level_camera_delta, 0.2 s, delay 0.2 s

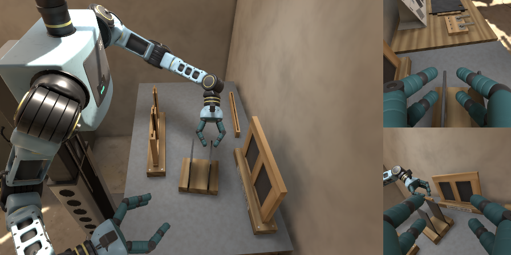R -74 524 231, 75 15 64, 58 30 -75, 59, tips 19 -38 131, 19 38 131, -19 38 131, -19 -38 131. L 85 638 551, -4 59 -80, -100 4 8, 23, tips 18 20 131, 19 -20 131, -19 -20 131, -19 20 131. Base. Camera 880, 2 71 70, 100 -3 0

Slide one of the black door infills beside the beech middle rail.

R499500500500500500501t500500500i500500500m500500500r500500500 L511508503507502502501t500500500i500500500m500500500r500500500 B500500500
